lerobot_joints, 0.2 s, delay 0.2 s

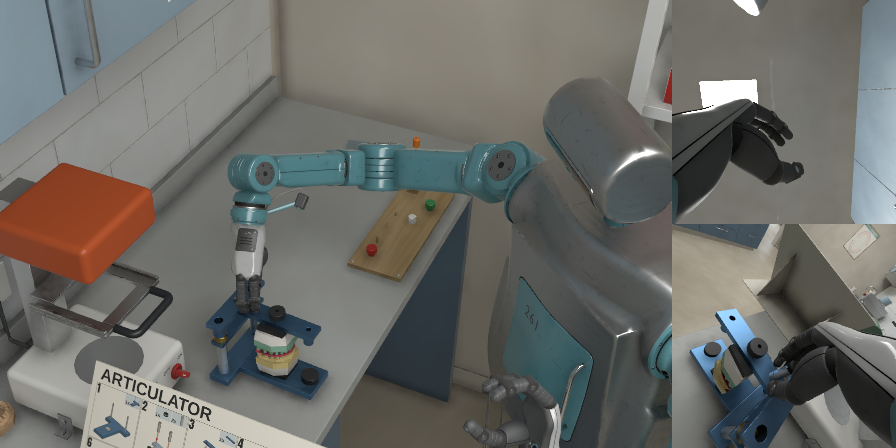R joints 45 59 -24 91 91 -82 -41, 482 -360 1067, 0 0 -100, 54 84 0, 20, tips 15 29 124, 24 65 125, 6 65 125. L joints 0 8 -1 138 6 25 -5, 384 216 1344, 85 -7 52, 53 9 -84, 36, tips 15 -21 124, 24 -72 126, 6 -72 125. Torso joints 386. Base. Camera 841 831 2207, -31 -72 -62, -92 40 0
{"right_j1.pos": 45.2, "right_j2.pos": 59.1, "right_j3.pos": -24.2, "right_j4.pos": 90.8, "right_j5.pos": 90.8, "right_j6.pos": -82.0, "right_j7.pos": -41.1, "right_grip.pos": 21, "right_thumb_x.pos": 15.0, "right_thumb_y.pos": 29.4, "right_thumb_z.pos": 123.9, "right_index_x.pos": 23.7, "right_index_y.pos": 64.5, "right_index_z.pos": 125.1, "right_middle_x.pos": 6.4, "right_middle_y.pos": 64.6, "right_middle_z.pos": 125.3, "left_j1.pos": 0.1, "left_j2.pos": 8.5, "left_j3.pos": -1.1, "left_j4.pos": 137.8, "left_j5.pos": 5.7, "left_j6.pos": 25.2, "left_j7.pos": -5.5, "left_grip.pos": 38, "left_thumb_x.pos": 14.8, "left_thumb_y.pos": -21.2, "left_thumb_z.pos": 124.2, "left_index_x.pos": 23.8, "left_index_y.pos": -72.3, "left_index_z.pos": 125.7, "left_middle_x.pos": 6.3, "left_middle_y.pos": -72.4, "left_middle_z.pos": 125.3, "t1.pos": 385.8, "forward.pos": 0.0, "left.pos": 0.0, "turn_left.pos": 0.0}

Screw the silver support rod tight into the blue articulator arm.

{"right_j1.pos": 55.0, "right_j2.pos": 51.9, "right_j3.pos": -28.9, "right_j4.pos": 76.6, "right_j5.pos": 95.0, "right_j6.pos": -97.1, "right_j7.pos": -66.8, "right_grip.pos": 21, "right_thumb_x.pos": 15.2, "right_thumb_y.pos": 29.3, "right_thumb_z.pos": 123.8, "right_index_x.pos": 23.7, "right_index_y.pos": 64.6, "right_index_z.pos": 125.0, "right_middle_x.pos": 6.4, "right_middle_y.pos": 64.6, "right_middle_z.pos": 125.3, "left_j1.pos": 0.1, "left_j2.pos": 8.4, "left_j3.pos": -1.1, "left_j4.pos": 137.8, "left_j5.pos": 5.8, "left_j6.pos": 25.1, "left_j7.pos": -5.4, "left_grip.pos": 38, "left_thumb_x.pos": 14.8, "left_thumb_y.pos": -21.2, "left_thumb_z.pos": 124.2, "left_index_x.pos": 23.8, "left_index_y.pos": -72.3, "left_index_z.pos": 125.7, "left_middle_x.pos": 6.3, "left_middle_y.pos": -72.4, "left_middle_z.pos": 125.3, "t1.pos": 385.8, "forward.pos": 0.0, "left.pos": 0.2, "turn_left.pos": 0.0}
